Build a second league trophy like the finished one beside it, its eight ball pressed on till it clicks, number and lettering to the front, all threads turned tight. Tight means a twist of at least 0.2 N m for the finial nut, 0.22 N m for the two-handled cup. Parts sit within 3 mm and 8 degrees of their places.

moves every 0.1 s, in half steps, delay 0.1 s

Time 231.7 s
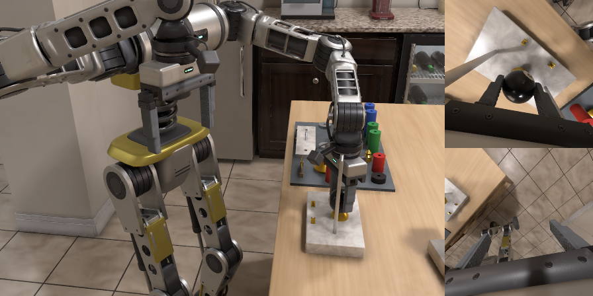C526 R481576418500600500436500423110e413546421 L564647476501600500475500597068e568578547

hold
hold
hold
hold
L517482505
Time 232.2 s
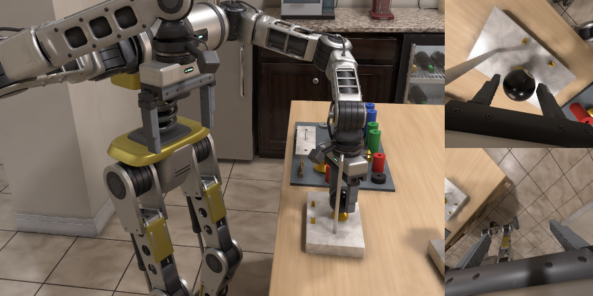C526 R481576418500600500436500423110e413546421 L564647476501600500475500597068e568577547

L537462510
L553446513
L551440512500498500500
L530442497501488499500
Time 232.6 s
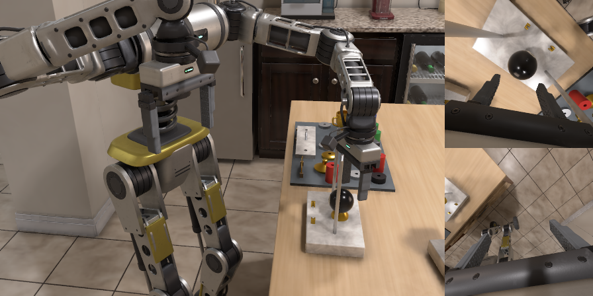C526 R481576418500600500436500423110e413546421 L573637479501600500474500597068e571572550

L499446483501476499500
L469448480501468499500
L449452488501466496460
L435464511501466496460
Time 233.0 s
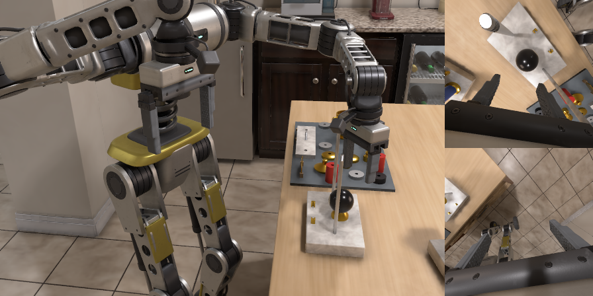C526 R481576418500600500436500423110e413546421 L569626476502600501455500589066e570567547

L429474536501466499460
L430484561501466499484
L437492578501468499500
L447500587501468501500
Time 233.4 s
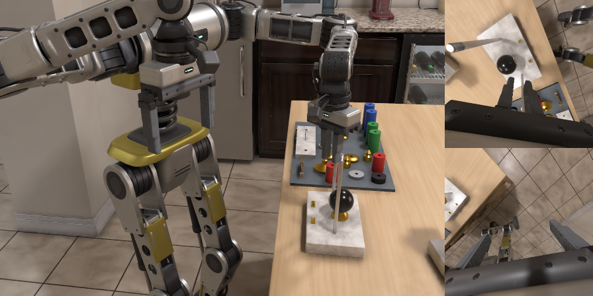C526 R481576418500600500436500423110e413546421 L554621487504600502434501576019e573566555

L459510592501468501500
L473524595501468501500
L484538594501468501500
L495550591501468501500
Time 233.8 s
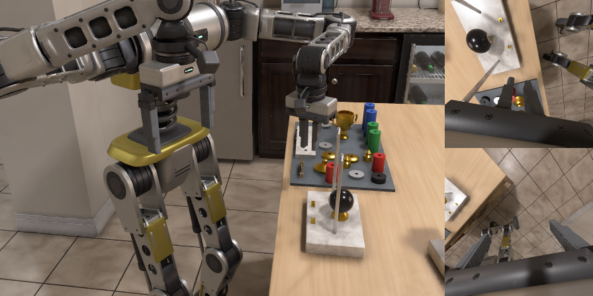C526 R481576418500600500436500423110e413546421 L548626507503600503418500558019e576569571

L506558585500468500500e498516585
L513562583500470500500
L515562581499470501500
L511560583497470500500
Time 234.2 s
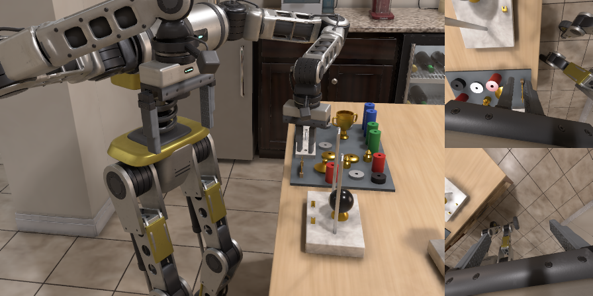C526 R481576418500600500436500423110e413546421 L550638525502600503407500538019e575572590

L506558582496470502500
L503550573496474502500
L503538559497480500500
L501520534
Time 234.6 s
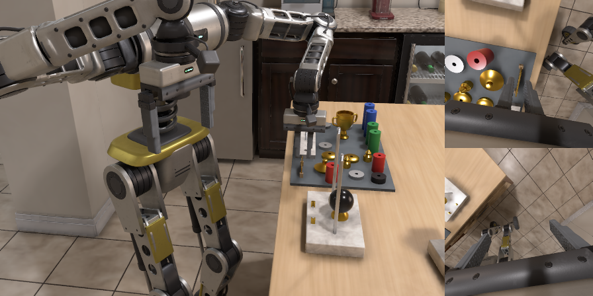C526 R481576418500600500436500423110e413546421 L551649541501600500402500519019e569574607

L502506513500496500500
hold
hold
L500516500
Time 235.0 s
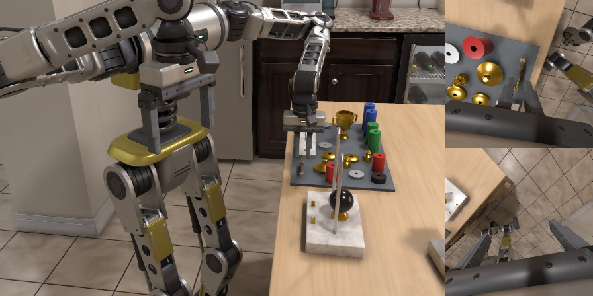C526 R481576418500600500436500423110e413546421 L551650542500600500402500517019e568573609

L500532500
L500538500499500501500
L500532500
L500520500
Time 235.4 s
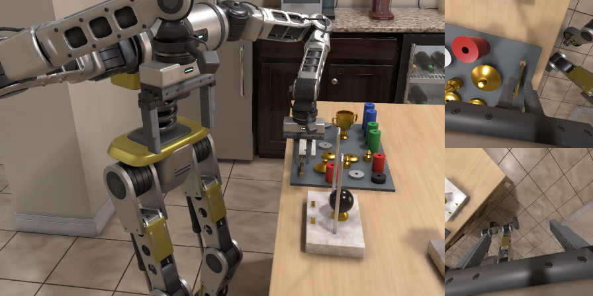C526 R481576418500600500436500423110e413546421 L551657542500600500401500517019e568576608

L500510500
hold
hold
L500500500500500500491
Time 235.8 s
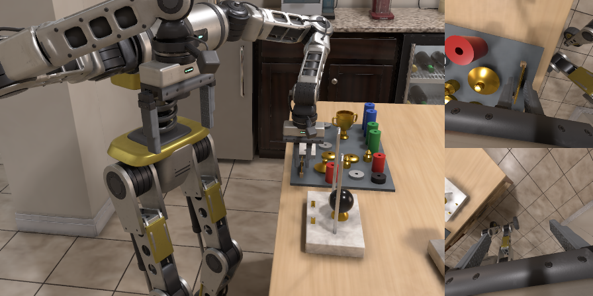C526 R481576418500600500436500423110e413546421 L551658542500600500402500517019e568577608

hold
L500500500500500500490
hold
hold
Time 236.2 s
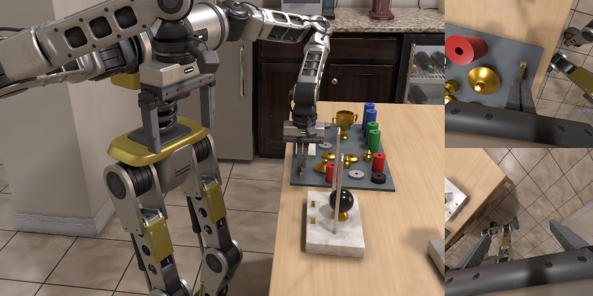C526 R481576418500600500436500423110e413546421 L551658542500600500402500517001e568577608

hold
L500476500
L500454494
L491452465503500500500
L481462431506502500500e532504418
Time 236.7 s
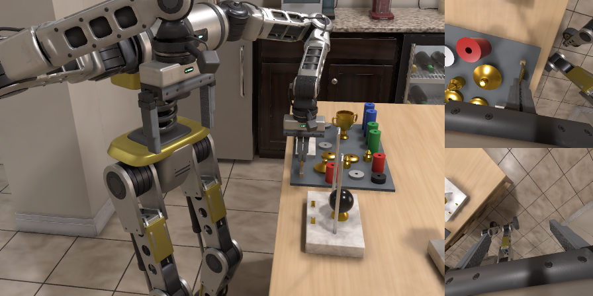C526 R481576418500600500436500423110e413546421 L551651540500600500401500517001e569575606

L476474405507502498500
L474484395
L471490392503500500500
L474492392503500500500
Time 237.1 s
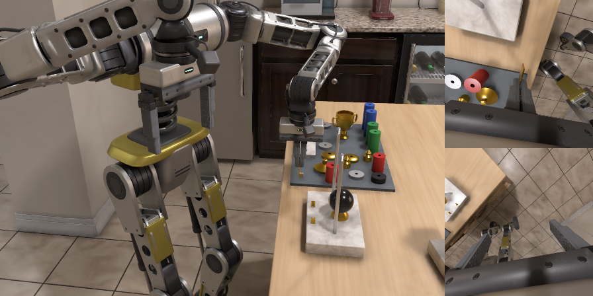C526 R481576418500600500436500423110e413546421 L545647518501600504402500518001e575579580

L481494390
L490498390501500499500
L504500389
L518502392501500499500
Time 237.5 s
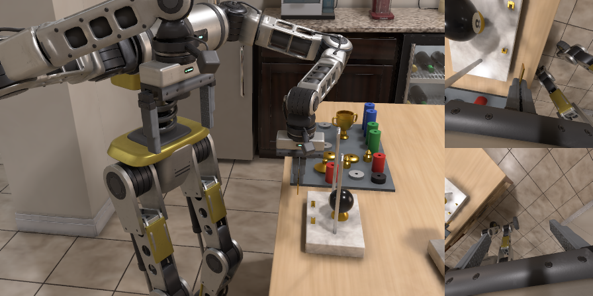C526 R481576418500600500436500423110e413546421 L543646495501600507402500518001e571581556

L529504407
L532504426
L524504459
L509502487
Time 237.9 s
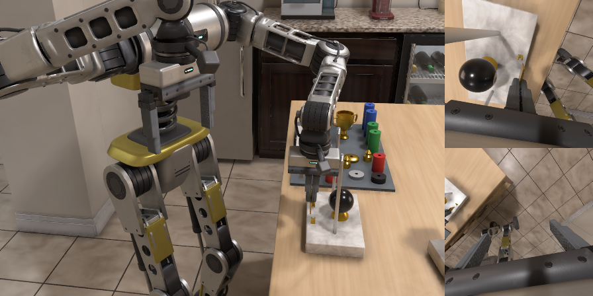C526 R481576418500600500436500423110e413546421 L548647479501600507402500518001e566581544

hold
L501500501
hold
L501504501
L502508504
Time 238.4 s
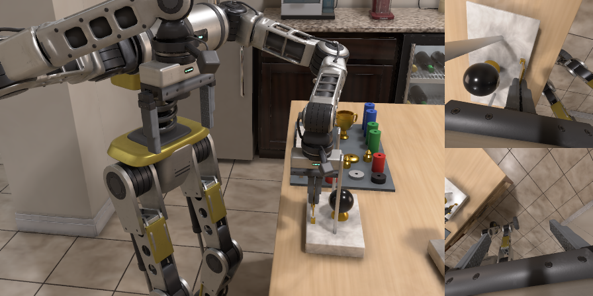C526 R481576418500600500436500423110e413546421 L548647479502600507402501518001e566581544

L500508503
L500506500
L501502499
L503500500
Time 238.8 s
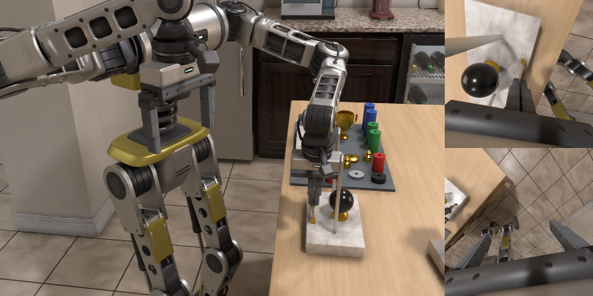C526 R481576418500600500436500423110e413546421 L548649479502600507402501518001e566582544

L504500501
L506500500
L503502500500500500500
L501504499
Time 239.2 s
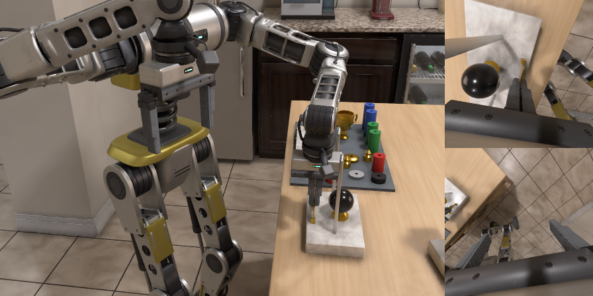C526 R481576418500600500436500423110e413546421 L549649479501600507402500518001e566582544

L500504497497500500500
L500504497497502500500
L500502500496502499500
L500502500496500499500
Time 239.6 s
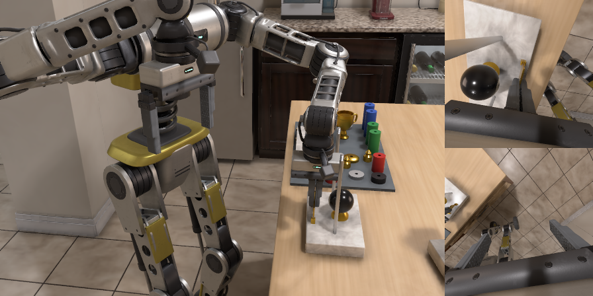C526 R481576418500600500436500423110e413546421 L549649479501600505402500519001e566582545

L499502501497496500500
L499502501499494501500
L499502501499494501500
L499504501499494501500
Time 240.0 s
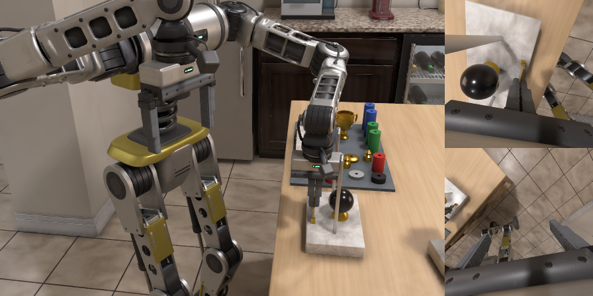C526 R481576418500600500436500423110e413546421 L548649479501600503401500517001e567582546

L500506500496500502500
L501508501494504500500
L501506501494504500500
hold
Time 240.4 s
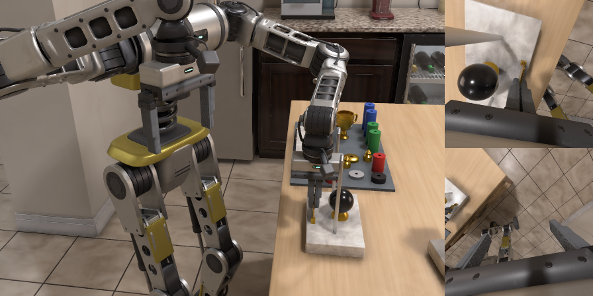C526 R481576418500600500436500423110e413546421 L548651479500600500402500518001e567583548

L500500500500500500500
hold
hold
L500504500
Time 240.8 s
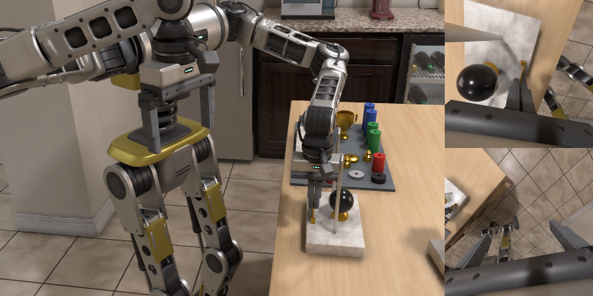C526 R481576418500600500436500423110e413546421 L548651479500600500402500518001e567583548

L501508501
L501510501
L500506500500500500512
L500504500
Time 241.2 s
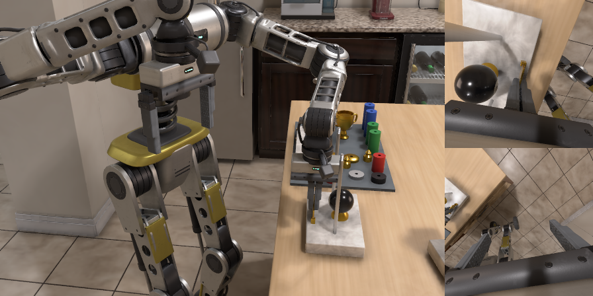C526 R481576418500600500436500423110e413546421 L548652479500600500402500518007e567584548

L500502500
hold
hold
L498490493
L498480485
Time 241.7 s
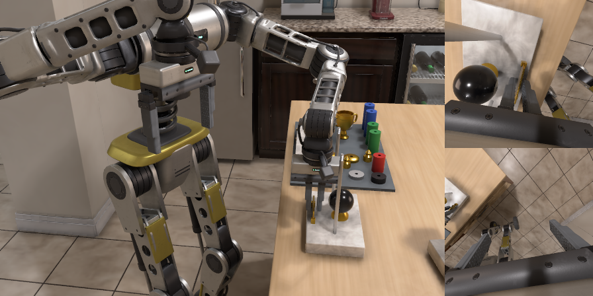C526 R481576418500600500436500423110e413546421 L548653479500600500402500518013e567584548

L496472478
L492468482503502500500
L476464508507510498500
L462462541514518497500
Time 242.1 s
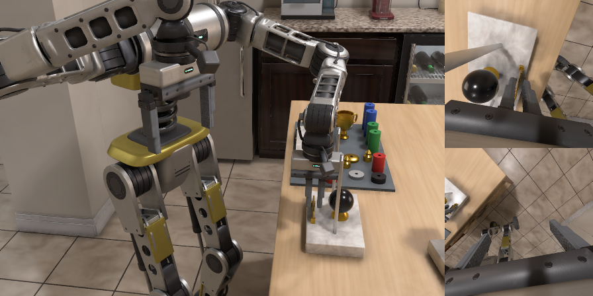C526 R481576418500600500436500423110e413546421 L547646476500600501402500519013e566581544

L463468572518524495500
L474478593521526495540
L493488605522526493540
L512494608521526492538
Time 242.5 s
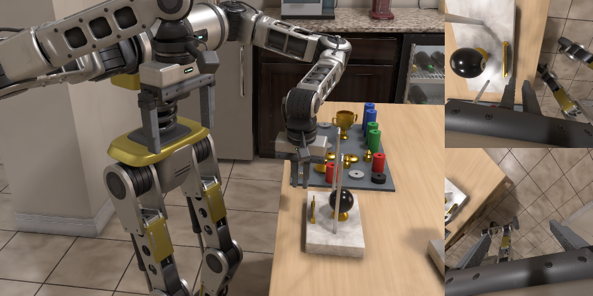C526 R481576418500600500436500423110e413546421 L540640492506599514407500536041e570577550

L531498605519526491500
L547500600519526491500
L559502592519526491500
L567504586517524491500
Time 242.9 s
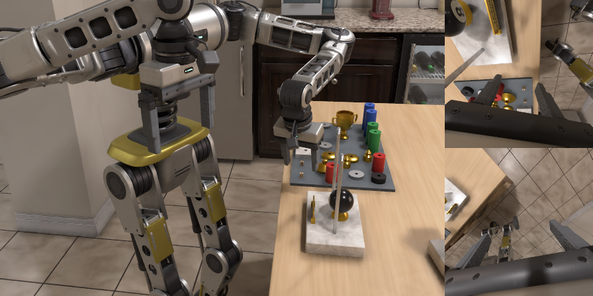C526 R481576418500600500436500423110e413546421 L548640514516595525416500553063e575574564

L574504579515522489500e511474565
L580506576515522489500
L581510572514522488500
L579516570514522488500
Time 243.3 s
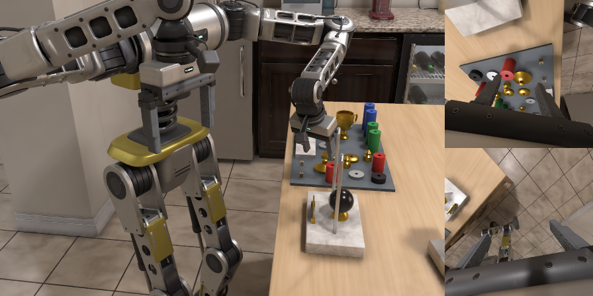C526 R481576418500600500436500423110e413546421 L565641531528591531426500567063e576569578

L577520570512522487500
L575526572511522485500
L571532573511524485500
L565534574509524487500
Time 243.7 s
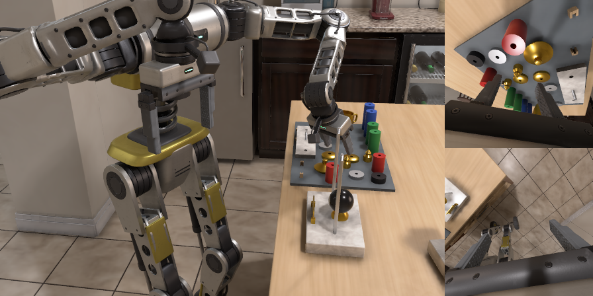C526 R481576418500600500436500423110e413546421 L581646546542584533438500579063e575568592

L554530566508520488500
L541526553507516490500
L523516532504510496500
L509506511501504499500
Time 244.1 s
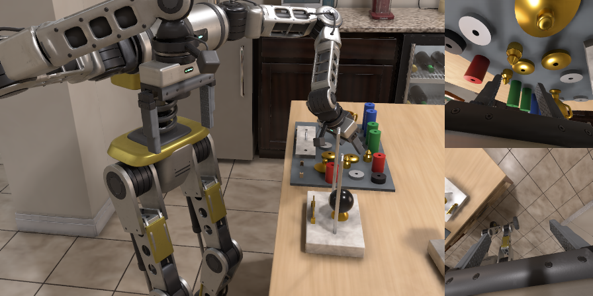C526 R481576418500600500436500423110e413546421 L592652559553579531450500587063e572569602

hold
L499500499
L497502500
L500514500
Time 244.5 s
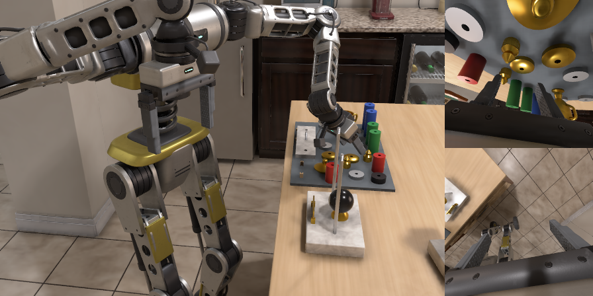C526 R481576418500600500436500423110e413546421 L592652559554579530451500587063e572569602

L501528501500498500500
L501536501
L500534500e505510480
L500520500
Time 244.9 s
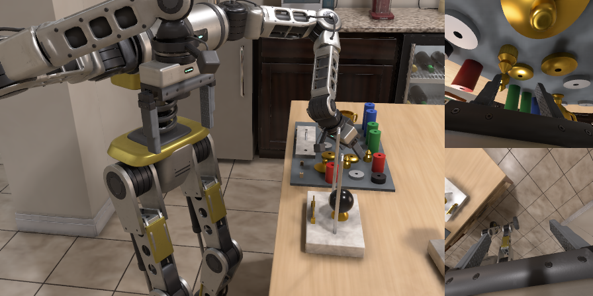C526 R481576418500600500436500423110e413546421 L592658559553579531450500587063e573572598

L499508499
L500504500
L500502500
hold
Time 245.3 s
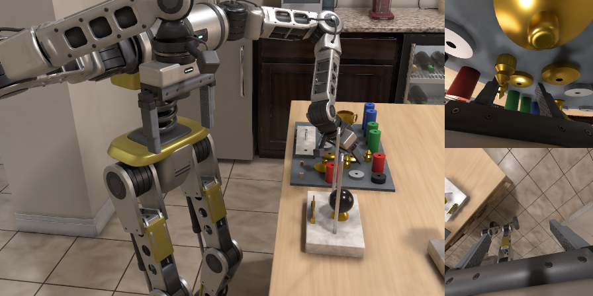C526 R481576418500600500436500423110e413546421 L592660559553579531450500587063e573572598

L500500500500500500491
L500500500
hold
hold
